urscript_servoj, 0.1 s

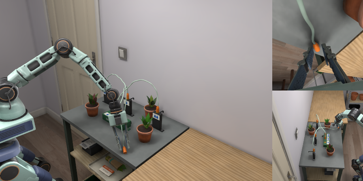R joints 15 55 -36 93 12 28 -99, 418 -460 39, -9 -42 -90, 82 -54 17, 29. Torso joints 341. Camera -211 -1222 827, 62 66 -42, 73 -68 0
servoj([0.2615, 0.9668, -0.6235, 1.6186, 0.2059, 0.4850, -1.7324])
rq_move(202)
set_torso([0.341])

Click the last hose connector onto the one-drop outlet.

servoj([0.2726, 0.9853, -0.6138, 1.6087, 0.2081, 0.4714, -1.7306])
